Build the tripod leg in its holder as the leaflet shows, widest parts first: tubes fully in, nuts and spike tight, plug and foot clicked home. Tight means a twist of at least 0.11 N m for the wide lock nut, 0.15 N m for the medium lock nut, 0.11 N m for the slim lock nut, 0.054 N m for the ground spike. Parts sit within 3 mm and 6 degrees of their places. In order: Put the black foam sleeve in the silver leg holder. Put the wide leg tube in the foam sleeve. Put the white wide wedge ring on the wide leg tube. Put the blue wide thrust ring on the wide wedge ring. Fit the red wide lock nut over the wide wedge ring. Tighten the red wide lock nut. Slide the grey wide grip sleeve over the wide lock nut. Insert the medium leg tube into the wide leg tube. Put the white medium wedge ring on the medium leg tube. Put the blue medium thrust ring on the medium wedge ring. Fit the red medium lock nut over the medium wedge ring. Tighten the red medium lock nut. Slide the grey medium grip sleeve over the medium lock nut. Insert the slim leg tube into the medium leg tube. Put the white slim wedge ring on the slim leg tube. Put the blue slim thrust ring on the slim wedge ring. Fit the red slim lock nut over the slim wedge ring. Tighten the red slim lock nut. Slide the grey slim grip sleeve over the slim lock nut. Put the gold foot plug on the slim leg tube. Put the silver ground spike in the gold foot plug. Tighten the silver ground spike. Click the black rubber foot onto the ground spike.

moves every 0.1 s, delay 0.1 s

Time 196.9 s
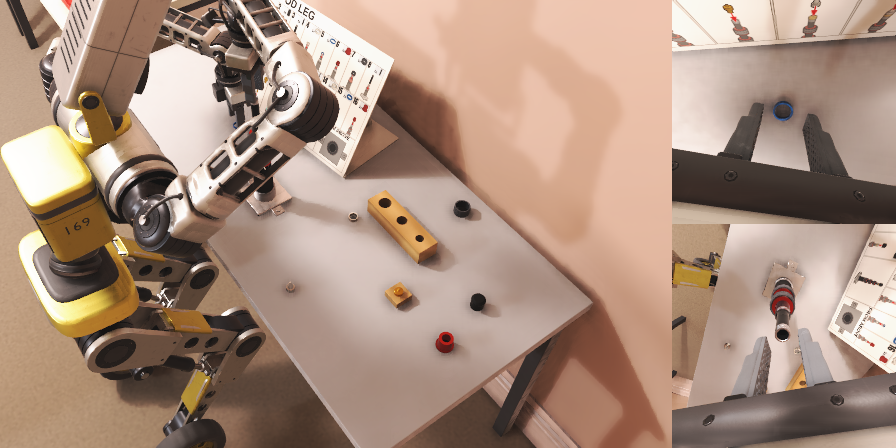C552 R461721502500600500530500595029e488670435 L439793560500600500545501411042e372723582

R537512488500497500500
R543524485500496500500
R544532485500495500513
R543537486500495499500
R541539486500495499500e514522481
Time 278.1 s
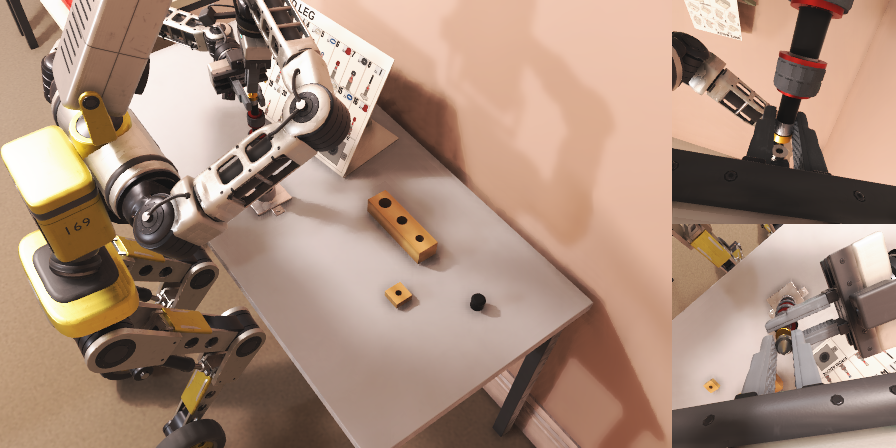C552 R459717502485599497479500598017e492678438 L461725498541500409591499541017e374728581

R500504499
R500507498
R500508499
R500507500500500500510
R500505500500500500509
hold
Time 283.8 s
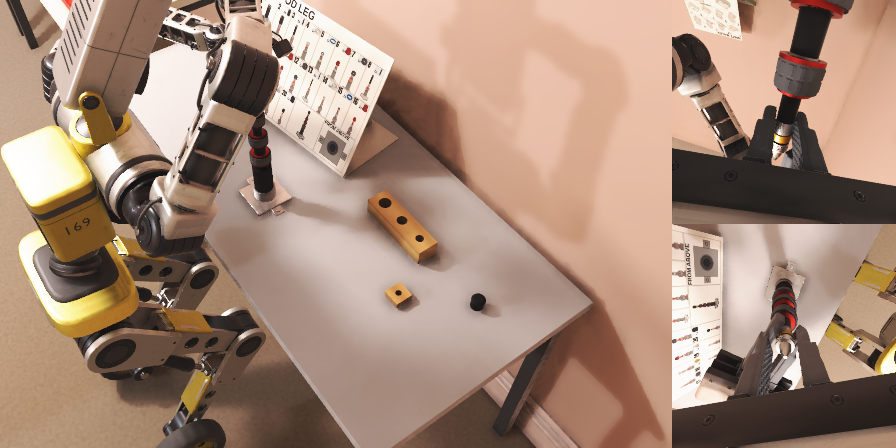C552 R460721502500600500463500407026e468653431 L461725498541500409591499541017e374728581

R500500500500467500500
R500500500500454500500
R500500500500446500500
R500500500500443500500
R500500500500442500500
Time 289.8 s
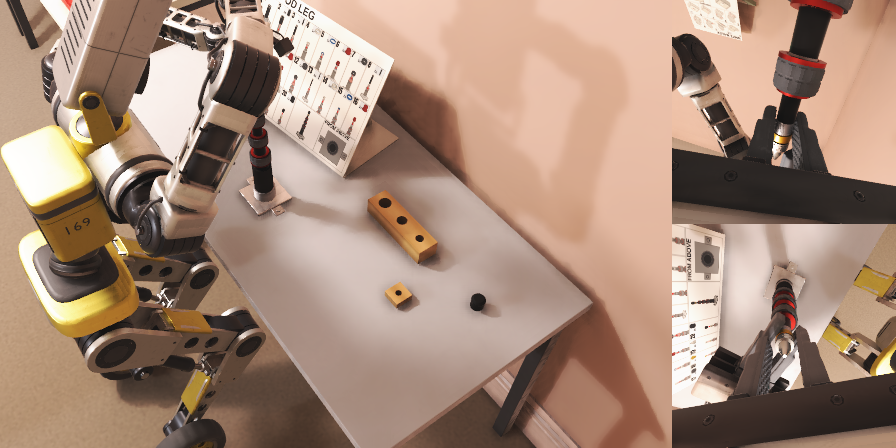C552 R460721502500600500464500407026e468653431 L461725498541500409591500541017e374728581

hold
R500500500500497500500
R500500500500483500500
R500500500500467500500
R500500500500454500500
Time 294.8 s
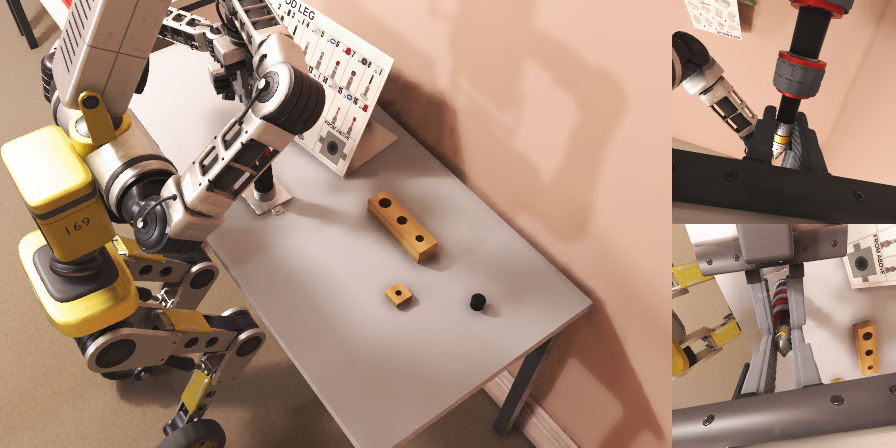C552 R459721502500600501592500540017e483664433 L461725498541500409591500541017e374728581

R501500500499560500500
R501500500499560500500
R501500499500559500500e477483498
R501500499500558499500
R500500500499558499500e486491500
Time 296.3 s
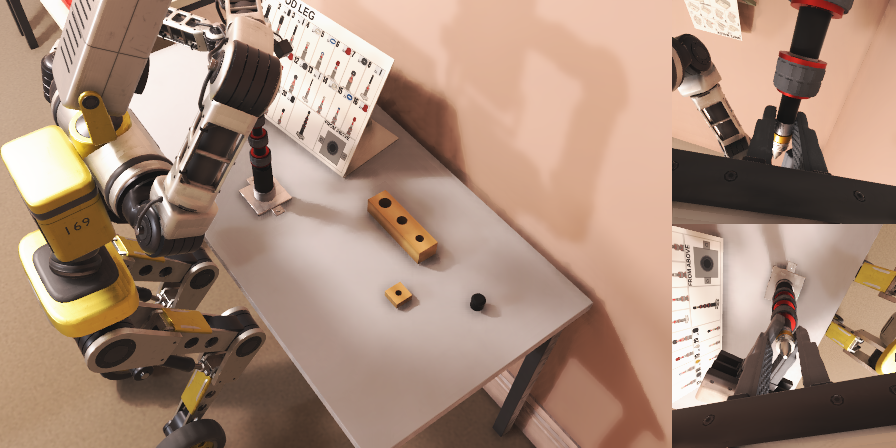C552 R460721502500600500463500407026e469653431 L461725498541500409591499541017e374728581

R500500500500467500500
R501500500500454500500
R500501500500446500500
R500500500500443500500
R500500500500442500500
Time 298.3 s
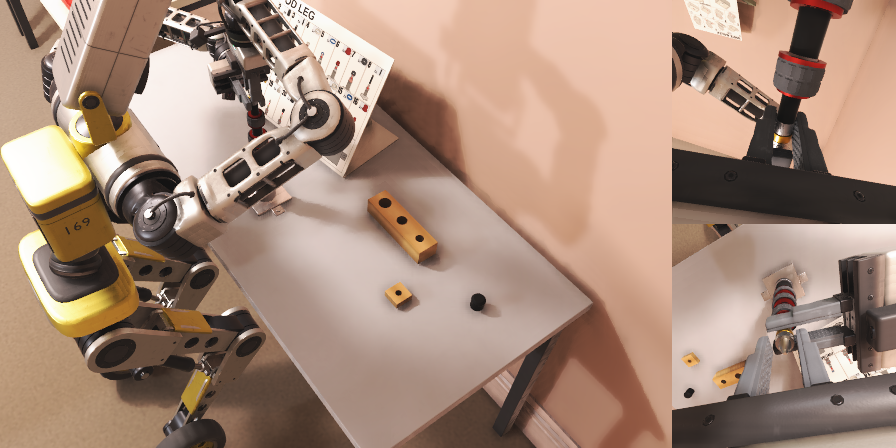C552 R459721502500600500451500587026e495683441 L461725498541500409591499541017e374728581

R500500500500442500500e499498500
R500500500500442500500e500501501
R500500500500444500500
R500500500500455500500
R500500500500469500474
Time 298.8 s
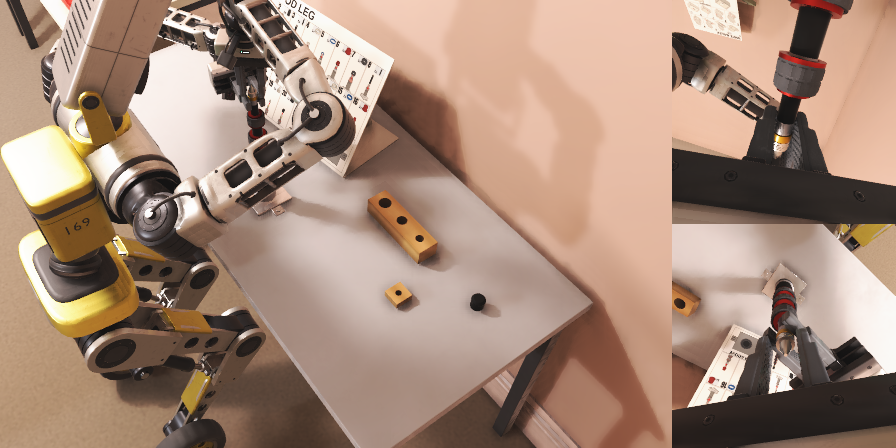C552 R460721502500600500400500501026e495685442 L461725498541500409591500541017e374728581

R500500500500484500500
hold
hold
R501500500500500499500
hold
hold
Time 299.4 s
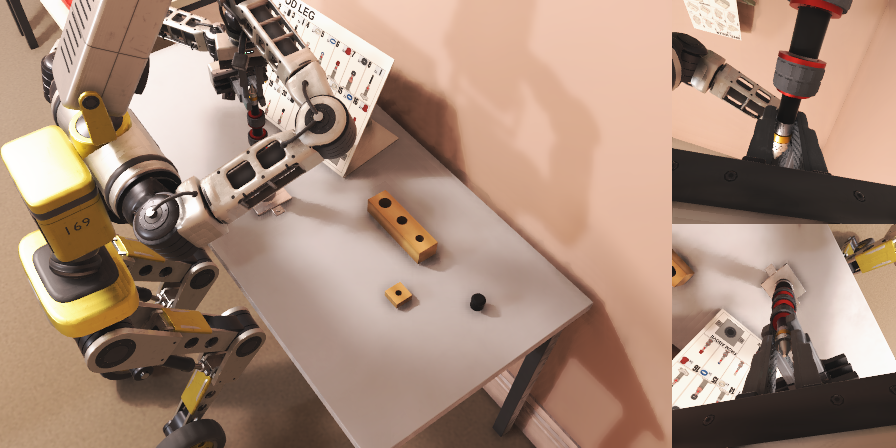C552 R459721502500600500402500480016e496687443 L461725498541500409591500541017e374728581

R501501500500517500500e498493497
R501501500500535500500
R501500500500548500500
R501500500500555500500e494485493
R501500500500558500500
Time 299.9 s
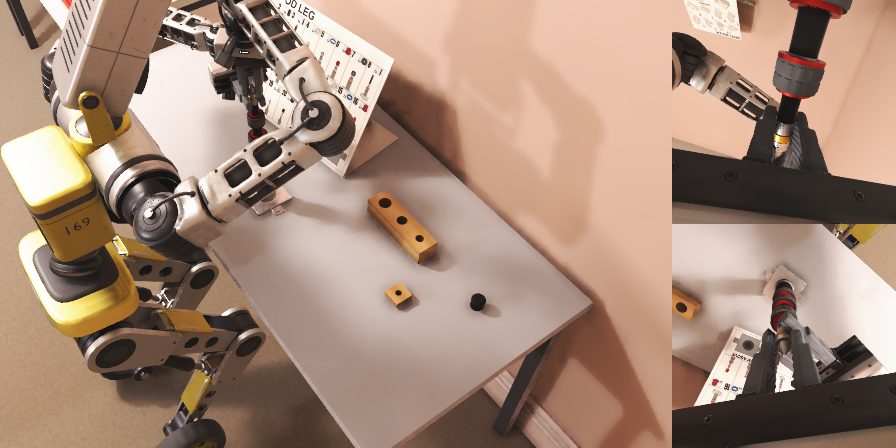C552 R459721502500600500403499523016e495684441 L461725498541500409591500541017e374728581

R501500500500559499500
R501500500500559499500e492482493
R501500500500559500500
R501500500500560500500e490482492
R502500500500560500500
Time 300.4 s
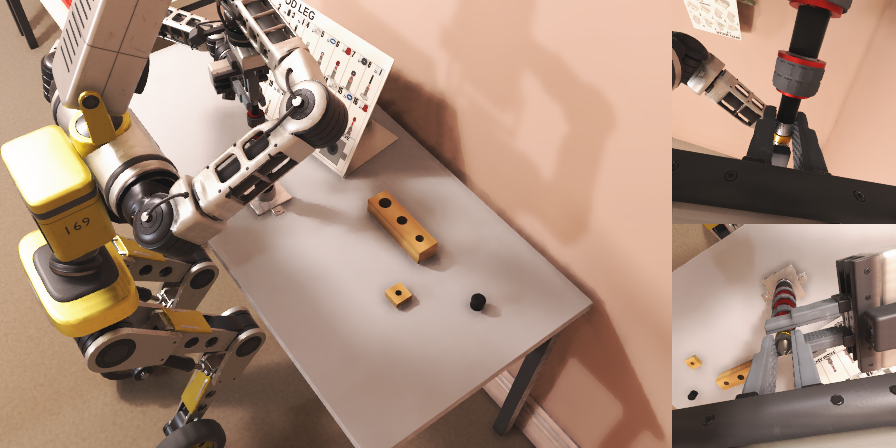C552 R459721502500600500474500597016e491675437 L461725498541500409591500541017e374727581

R501500500500559499500
R501500500499559499500e486482494
R501500500499559500500
R501500499500559500500e484481494
R502500499500560499500
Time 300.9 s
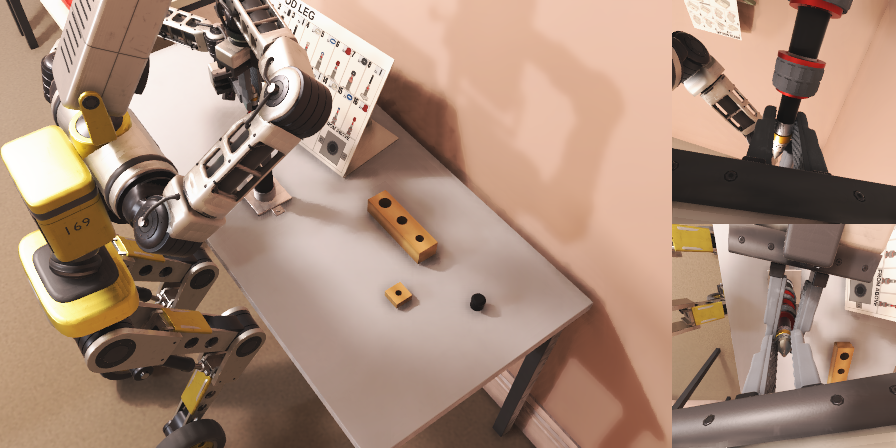C552 R459721502499600500574500567016e485666434 L461725498541500409591500541017e374728581

R501500499499560499500
R501500500499559500500e479483496
R501500500500559500500
R501500499500559499500
R501500500500560499500
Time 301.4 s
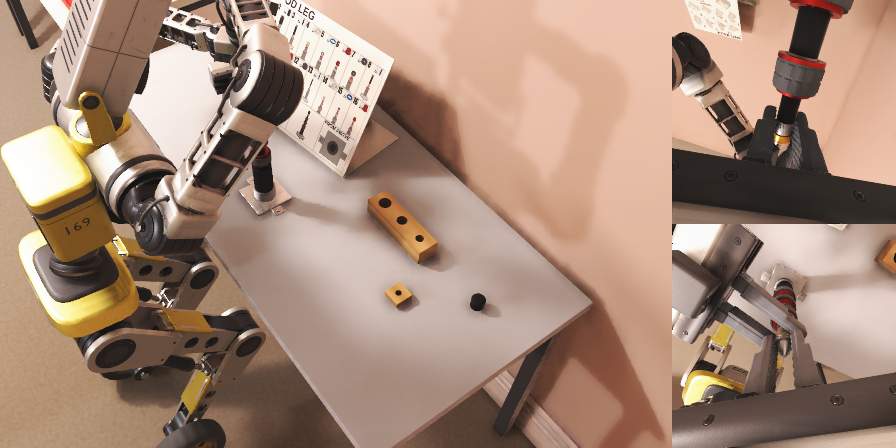C552 R459721502499600500594501466016e475657432 L461725498540500409591500540018e374728581

R501500500500560500500e484490500
R501500500499560500500e492496500
R501500500500560500500e499499501
R500500500500557499500e501500500
R499500500500546500500e500500500
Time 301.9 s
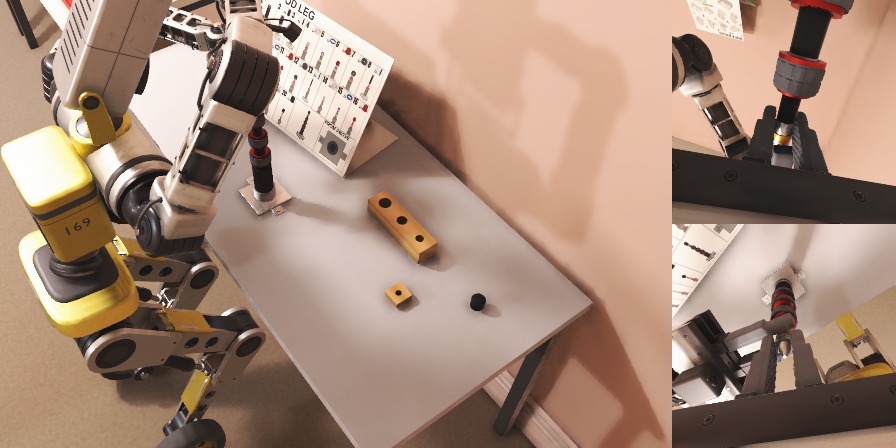C552 R460721502500600500512500401017e468653431 L461725498540500408592500540018e374728581

R499500500500532500500e501501501
R500500500500517500500
hold
R500500500500502500500
hold
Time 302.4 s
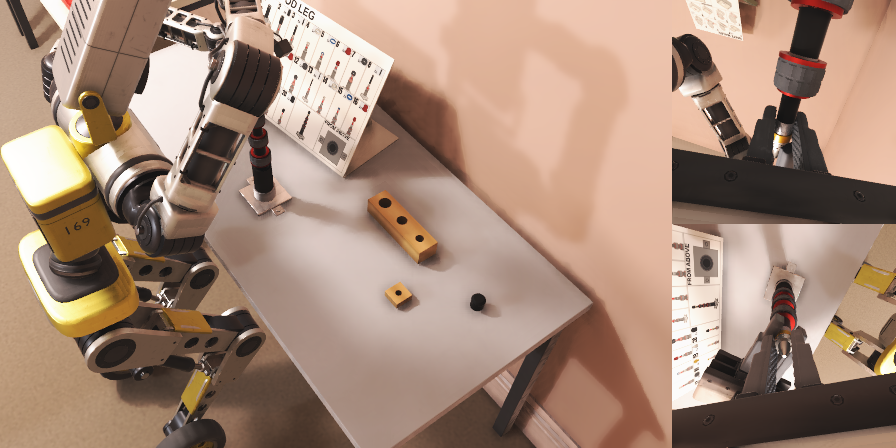C552 R460721502500600500463500407016e469653431 L461725498540500408592500540017e374728581

hold
L501500500500499500520
hold
hold
hold
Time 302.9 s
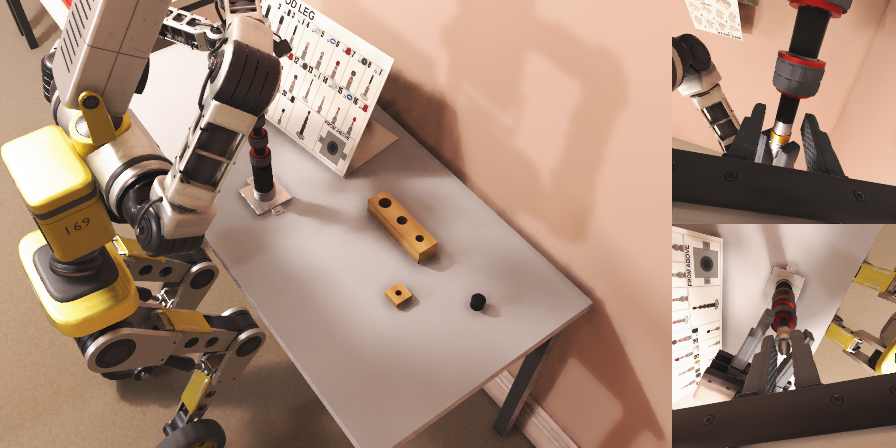C552 R459721502500600500462500407016e469653431 L461725498541500409591500541037e374728581

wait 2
L499500502
L494500511
L490500522
L487500531
L484501535503500501503
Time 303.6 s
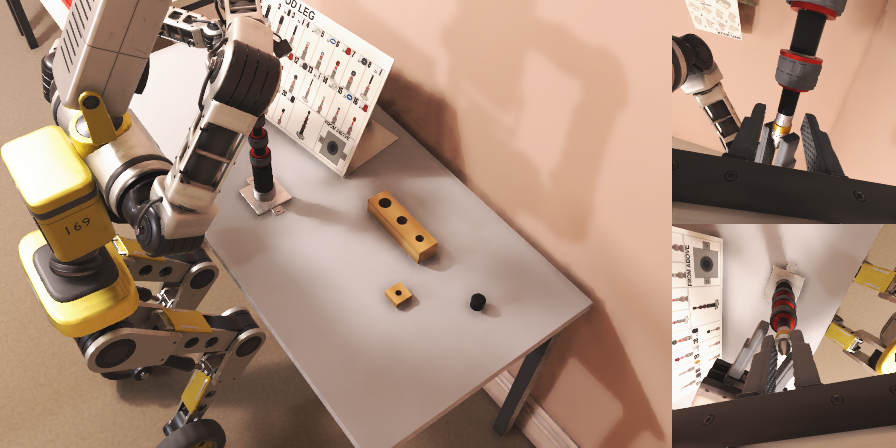C552 R459721502500600500462500407016e469653431 L459725503541500409591500541037e370727581

L478505539520501509500e471482500
R500500500500500500514 L471509542538501517500e476469500
L464512541549500522500e486465499
L457511536553500524500e495466499
L451508528555499525500e507464499
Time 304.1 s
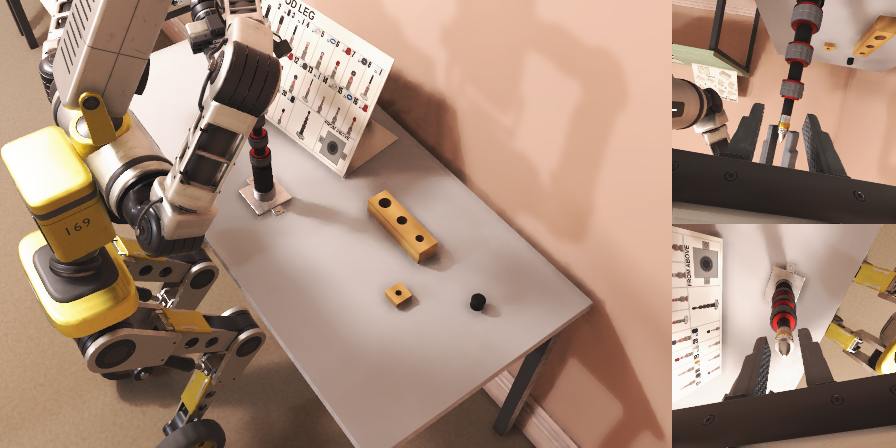C552 R459721502500600500462500407030e469653431 L445728524535550420592500540040e356716581

R501499500 L447504522554499525500e516465499
R500487500 L450501521547500521500e518468497
R501473500 L457499520538500517500
R506469496 L473498513523500510500
R514475491 L491499505509501504500
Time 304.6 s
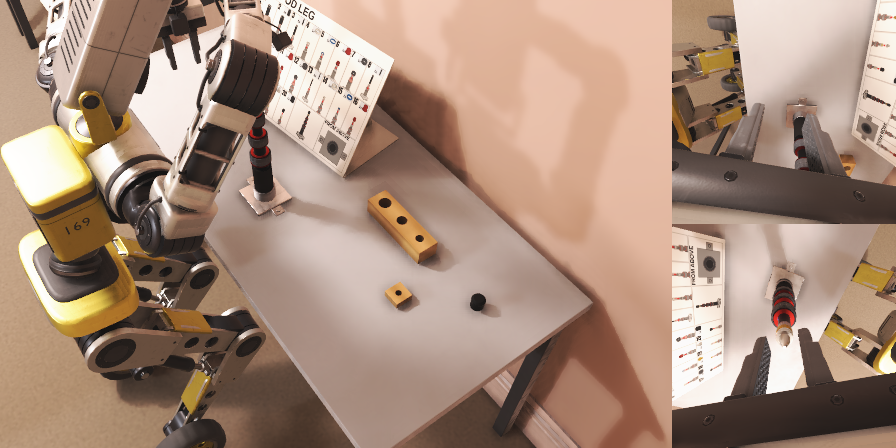C552 R460715502500600500462500408030e468652430 L419730537503600492591500542040e361700580

R527484483500499500500e515507481 L499500501
R539492474e527514474
R547500468
R550505467500499500520
R550510467
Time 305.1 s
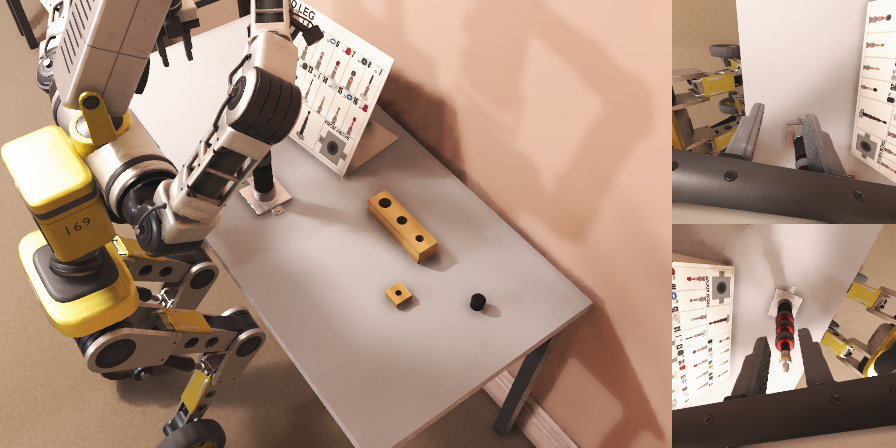C552 R476708491500600500463500407030e477656419 L416730538500600500591500541040e362699580

R550513468
R549515468
R549516468499499500500e512517477
R548517468e515522478
R547519469500499499500e517527479
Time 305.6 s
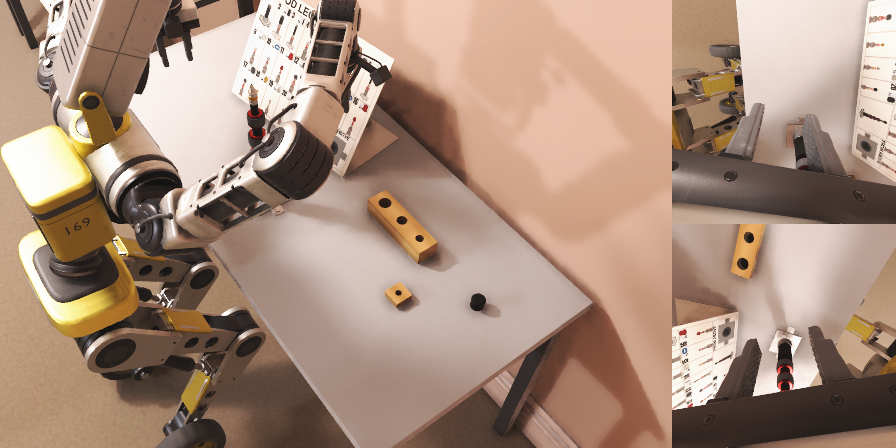C552 R503715473499600500464500407050e486666403 L416730538500600500591500541040e362699580

R548521469500499499500
R547522469
R546524470
R546526471500499500500e511524491
R545528471e511524494
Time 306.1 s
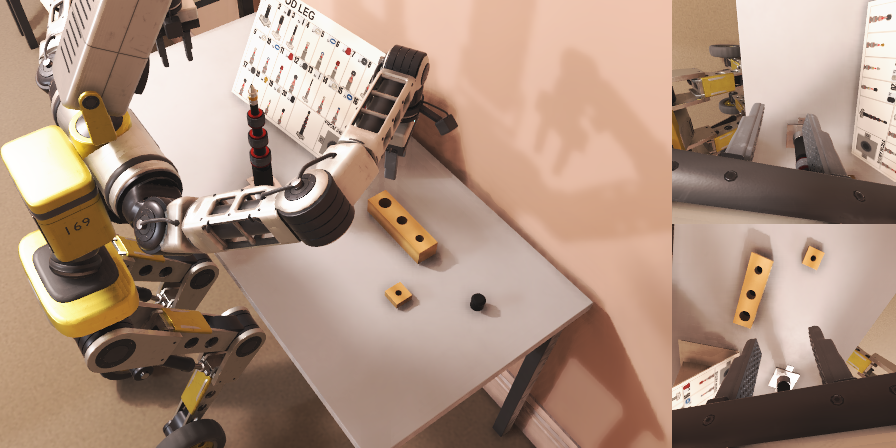C552 R529726456500600500466500406050e493679394 L416730538500600500591500541040e362699580

R544530471500499499500e509521496
R542533473e510524498
R541536474500499499500
R539539475
R537542477500499499500
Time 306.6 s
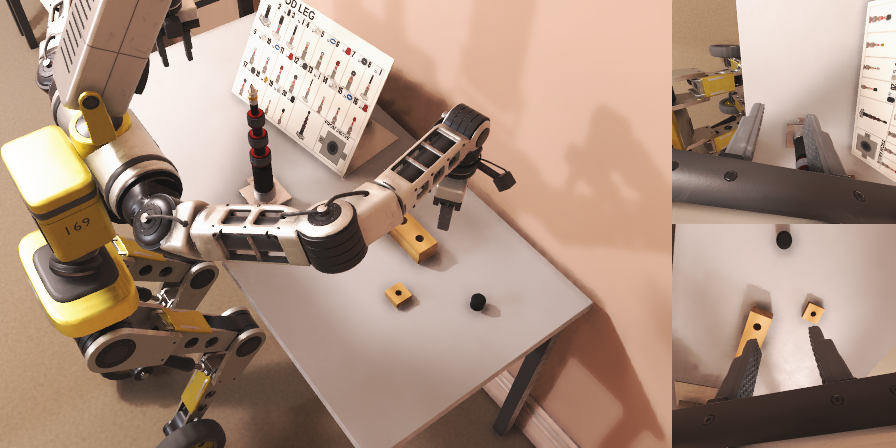C552 R552744441499600500468500405050e499693392 L416730538500600500591500541040e362699580

R532546481
R528550484500499499500
R522553488
R516555492
R510549496
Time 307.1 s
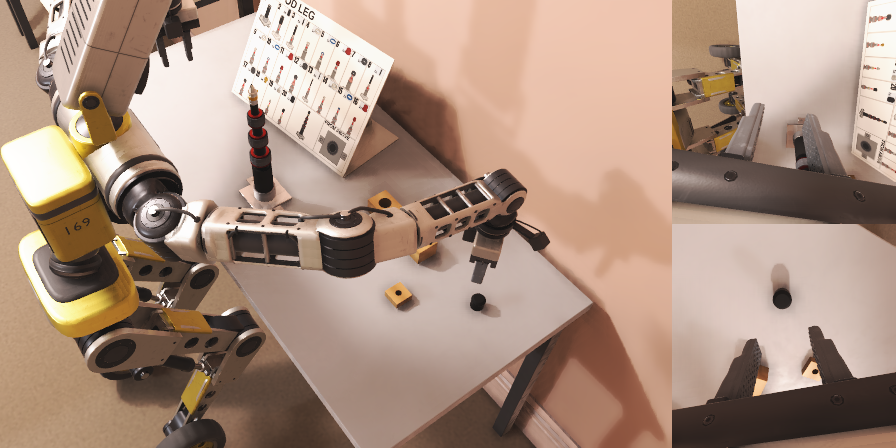C552 R569770430499600500469500405050e504706399 L416730538500600500591500541040e362699580

R505539500
R501523501
R500509502
hold
R500500501500499500500
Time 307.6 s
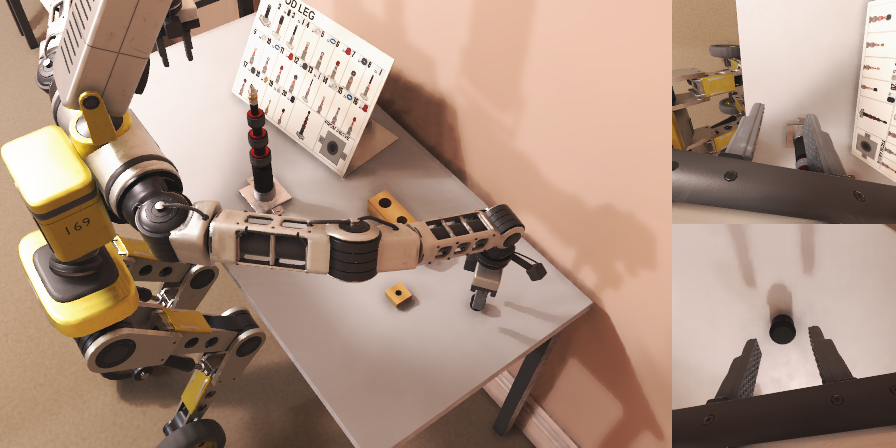C552 R571787428500600500469500405050e506715403 L416730538500600500591500541040e362699580

hold
hold
R501508500
R501516500
R500520500
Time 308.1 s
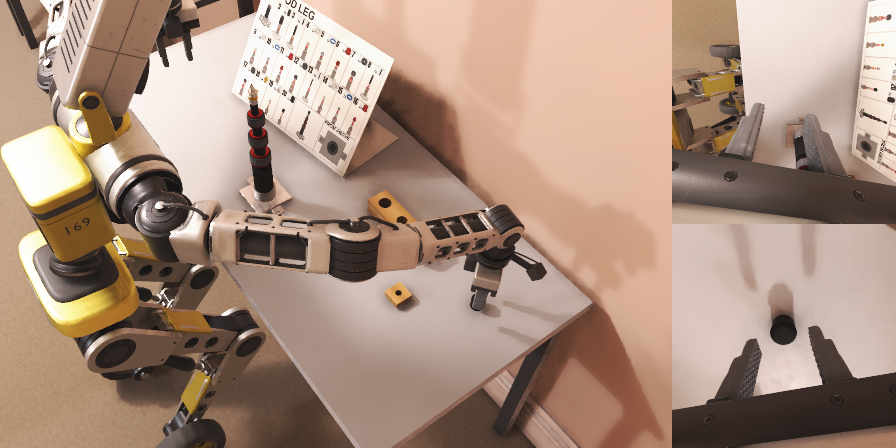C552 R571788429500600500470500405050e506715404 L416730538500600500591500541040e362699580

R500518500
R500511500
R500505501500500500460
R500501500500500500460
R500500500500500500460
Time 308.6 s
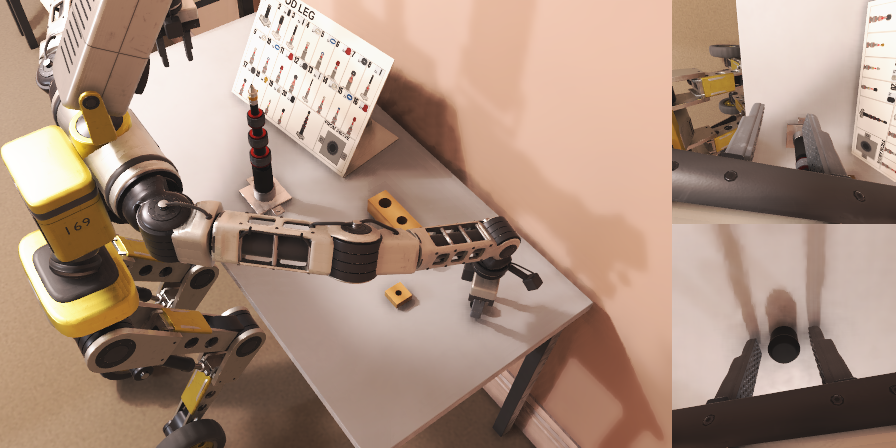C552 R571796429500600500470500405050e506720406 L416730538500600500591500541040e363699580

R500500500500500500490
R500500500500500500490
R500500500500500500490
R500497500500500500490
R499482500
R498465501
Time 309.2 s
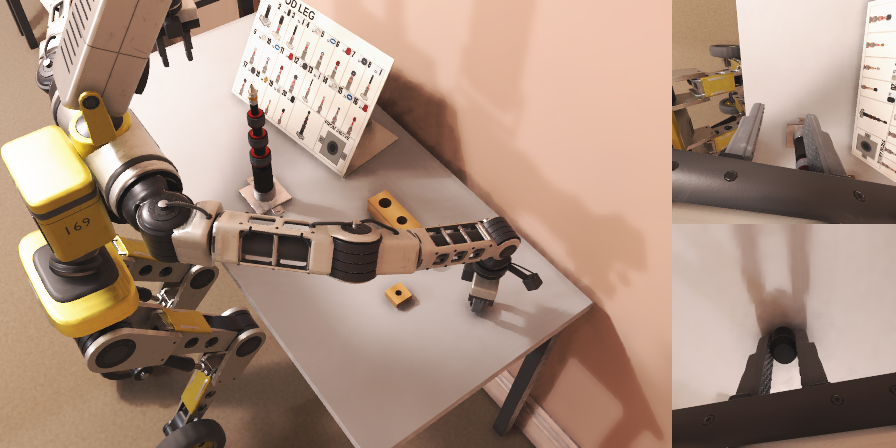C552 R571795429500600500470500405023e506719406 L416730538500600500591500541040e362699580

R493450505
R488442508e493466483
R481440512e492465484
R476443515
R471447518
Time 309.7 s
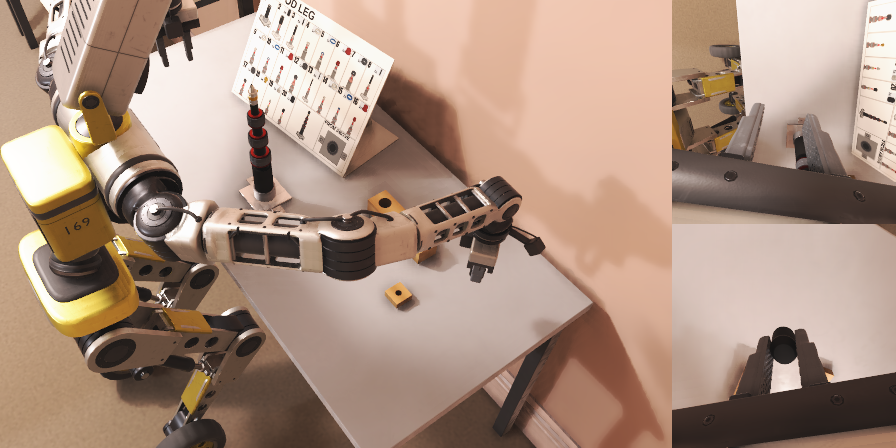C552 R566769432500600500470500405024e504704397 L416730538500600500591500541040e363699580

R467450522
R463454525
R460457527
R457460528
R456462529e492479503
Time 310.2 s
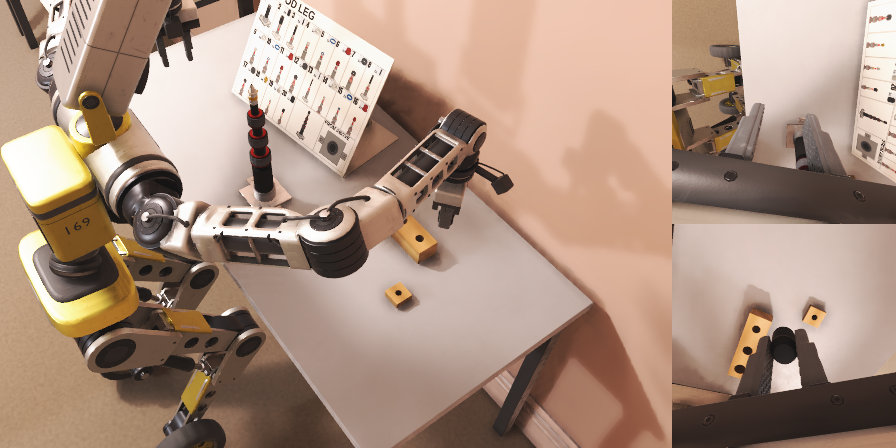C552 R548743444501600500470500405023e499692391 L416730538500600500591501541040e363699580

R454466531e493478507
R453468532e494480510
R452470532e494480513
R451472533e493479517
R450473534
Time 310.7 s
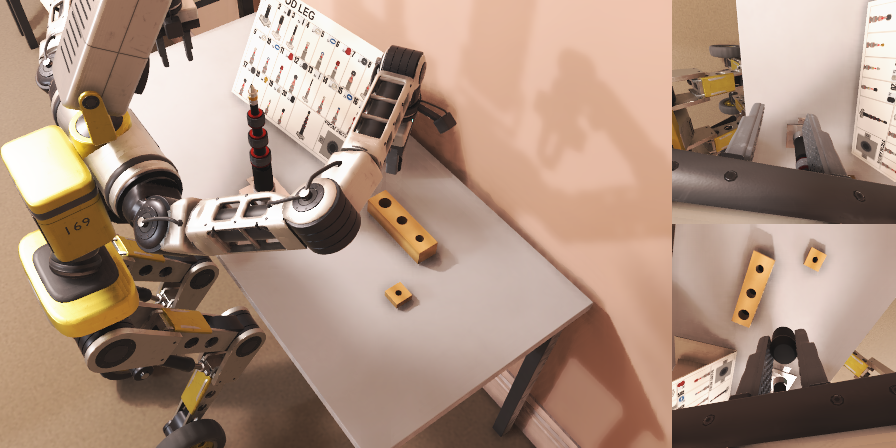C552 R523724460500600500470500405023e495681395 L416730538500600500591500541040e363699580

R450475534
R449478534
R449479534
R449481534
R448483534e483477531
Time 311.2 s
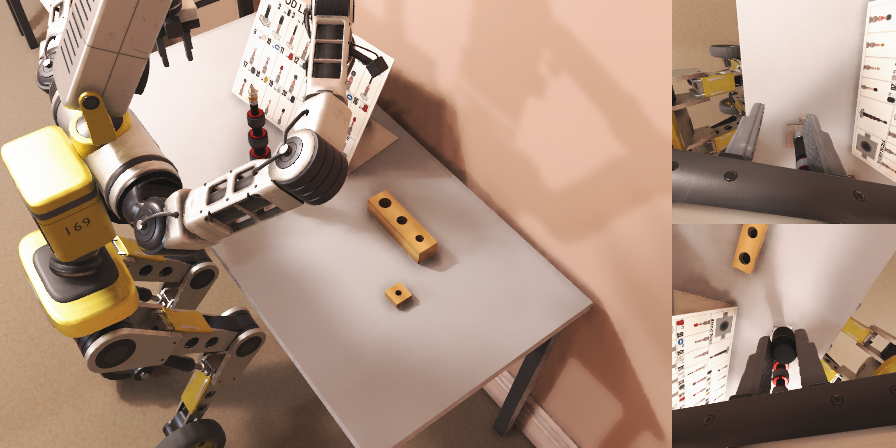C552 R496711478500600500470500405023e490670408 L416730538500600500591500541040e363699580

R447486535
R448490535
R451499533
R456507529
R471516519
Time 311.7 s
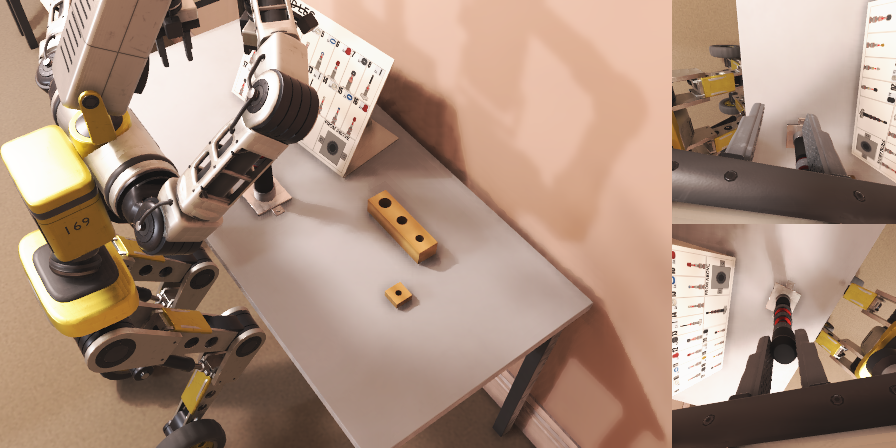C552 R468705497500600499470500405023e480660426 L416730538500600500591500541040e363699580

R486521509
R497516503
hold
R500501500
hold
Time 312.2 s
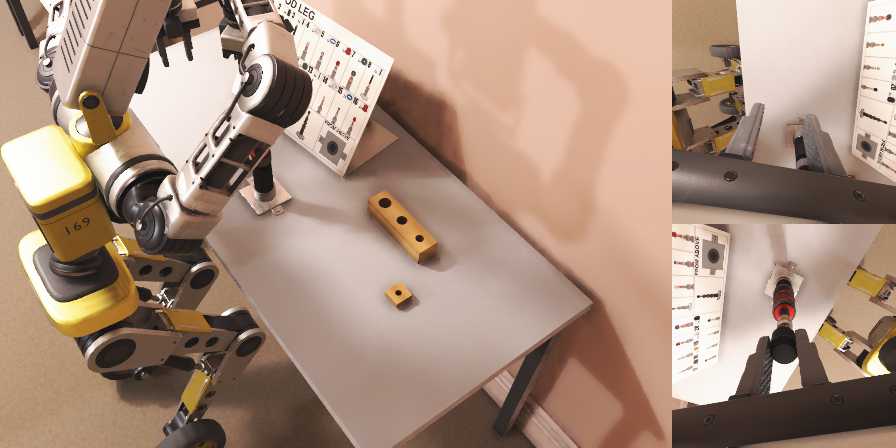C552 R459712502500600500470500405025e478660432 L416730538500600500591500541040e362699580

hold
hold
R500501499
R500504499
R500509499
R500512500
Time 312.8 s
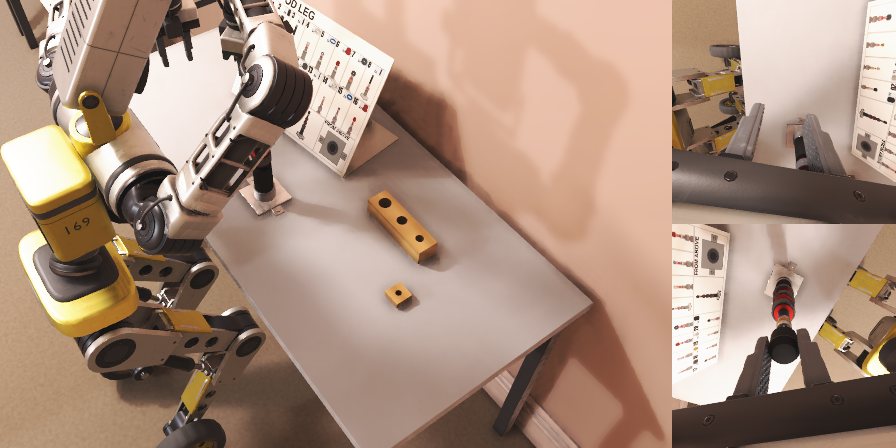C552 R459713502500600500470500405027e479660432 L416730538500600500591500541040e362699580

R500508500
R500503500
hold
hold
R500505500
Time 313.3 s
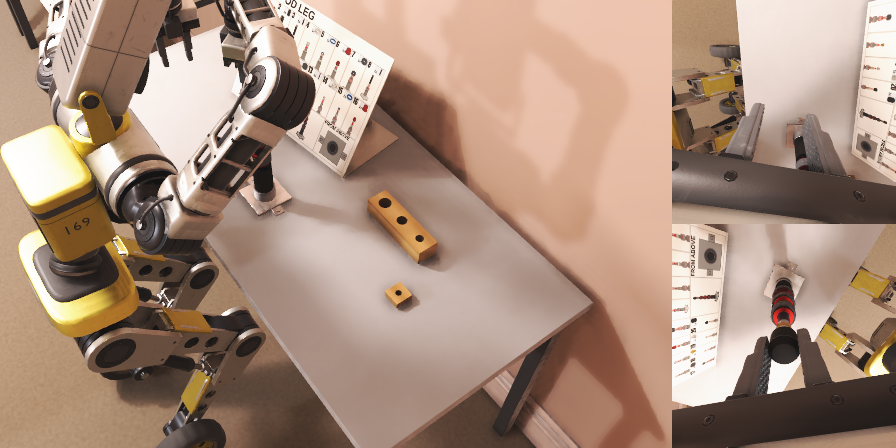C552 R459716502500600500470500405028e479661432 L416730538500600500591500541040e362699580

R500510500
R500511500
R500513500
hold
hold
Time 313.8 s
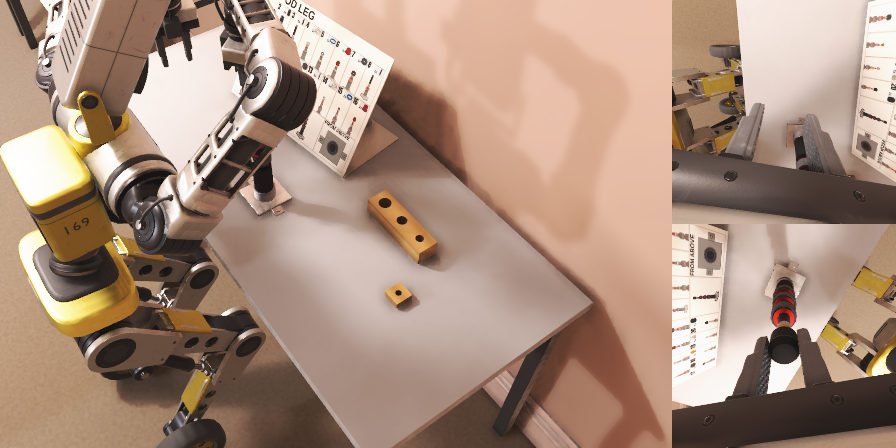C552 R459718502500600501470501405028e480661432 L416730538500600500591500541040e362698580

R501508499
R501503499
R501499500
R500495500
R499494500
hold
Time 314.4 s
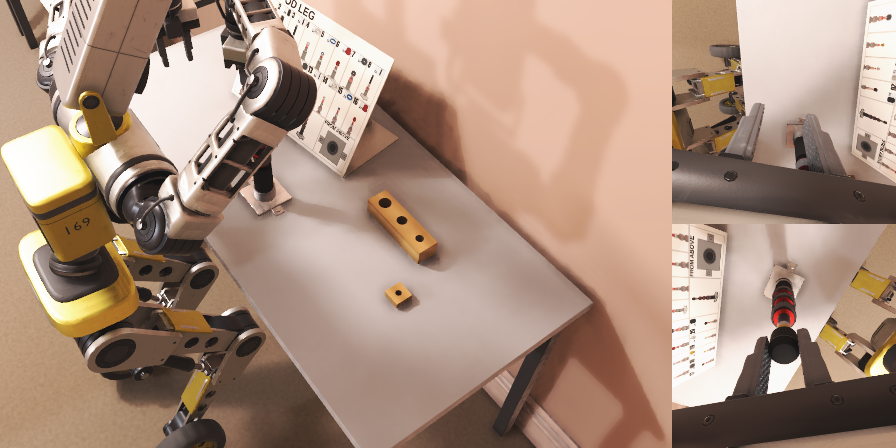C552 R459717502500600500470500405028e480661433 L416730538500600500591500541040e362699580

R500498500
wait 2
R500500500
R500501500
R500504500
R500507500500500500512
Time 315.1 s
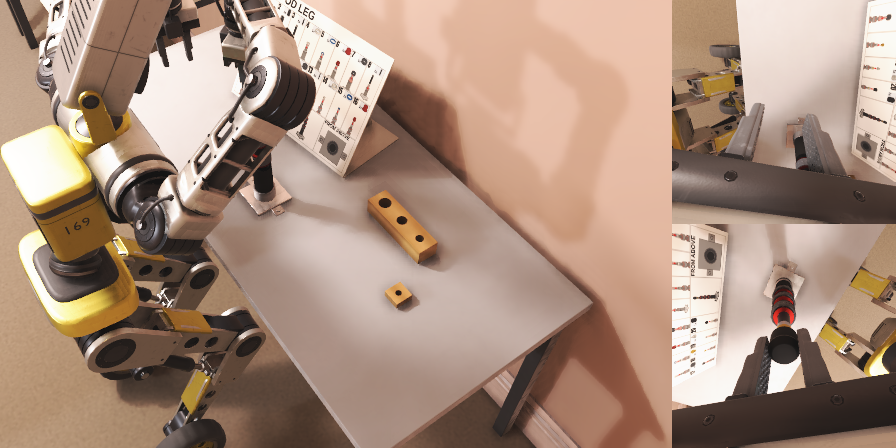C552 R459716502500600500470500405028e480661432 L416730538500600500591500541040e362699580

hold
hold
R500500500
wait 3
R500494500
R500488500
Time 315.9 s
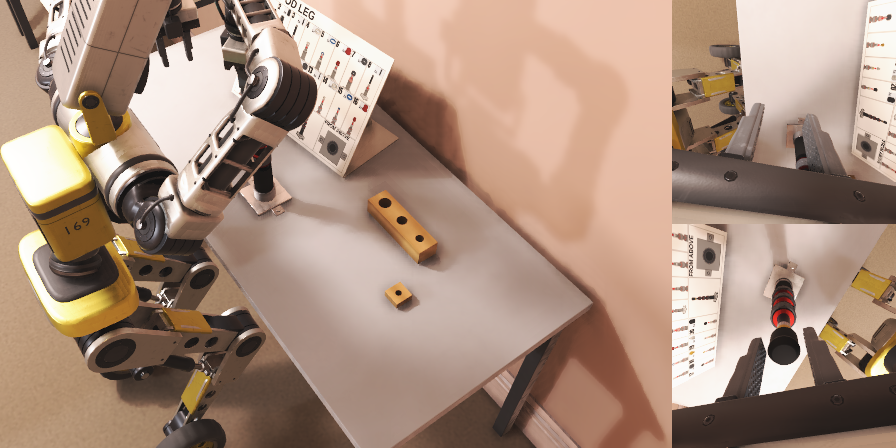C552 R459718502500600500470500405040e480661433 L416730538500600500591500541040e362699580

R500483500e492494498
R501480499e492494497
R506479494
R513482486
R526489472
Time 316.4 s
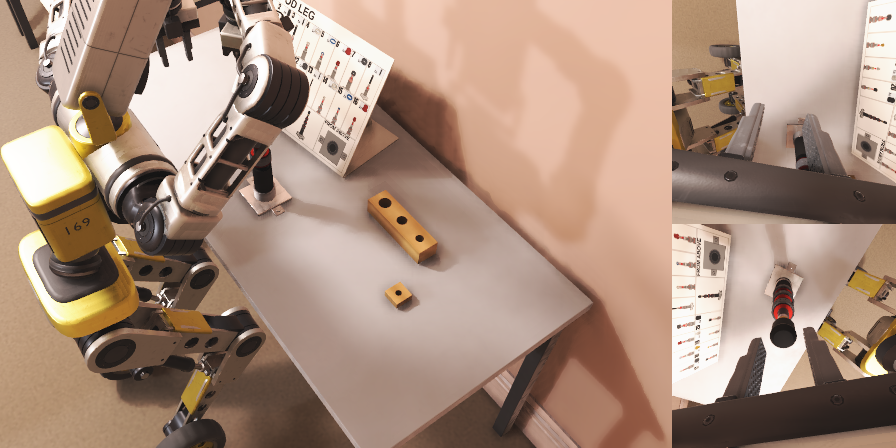C552 R460709501500600500470500405040e478659431 L416730538500600500591500541040e362699580

R536497461
R541503455
R543506454
R543507454
R542507455e509519458
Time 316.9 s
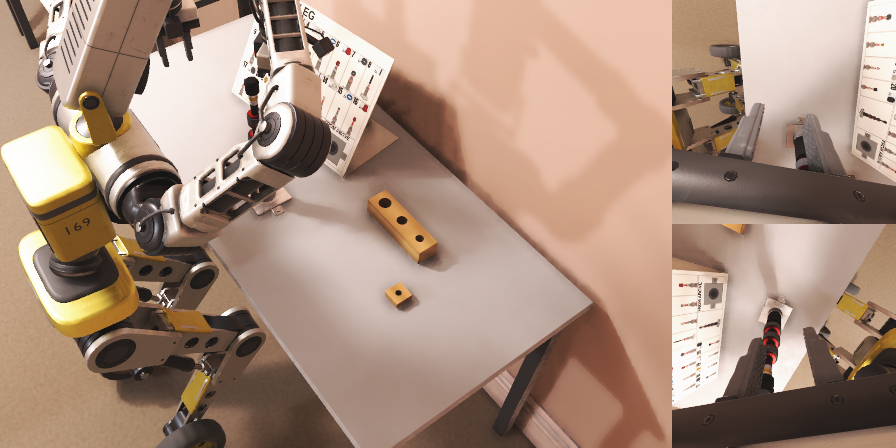C552 R477707483500600500470500405040e486665409 L416730538500600500591500541040e362699580

R536505461
R528503469
R516502483
hold
R500499500
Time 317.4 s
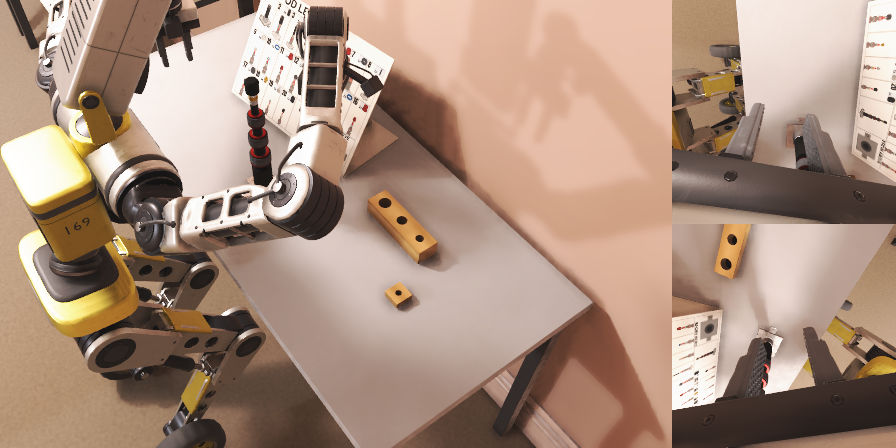C552 R496710462499600501470500405040e489674393 L416730538500600500591500541040e362699580

hold
R500500500
hold
hold
hold
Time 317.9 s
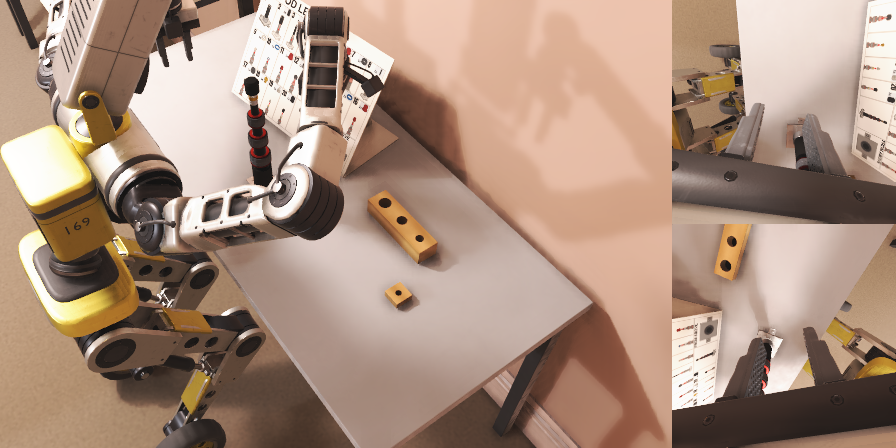C552 R496710462500600500470500405040e489674393 L416730538500600500591500541040e362699580

hold
hold
hold
hold
hold
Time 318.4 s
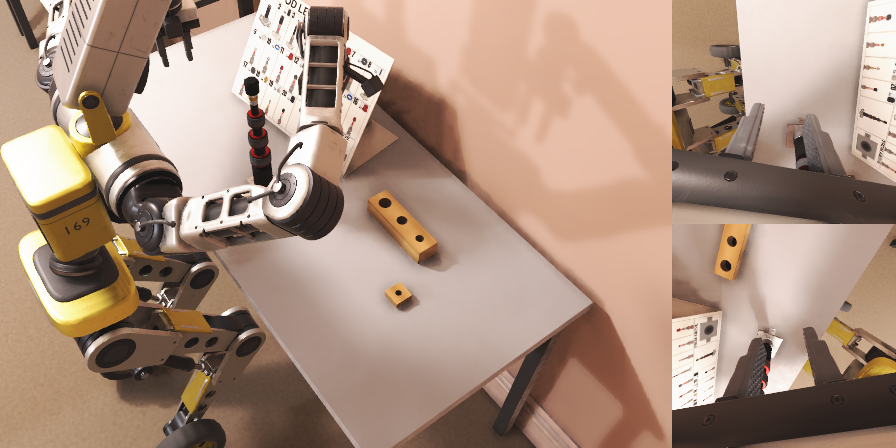C552 R496710462500600500470500405040e489674393 L416730538500600500591500541040e362699580

done
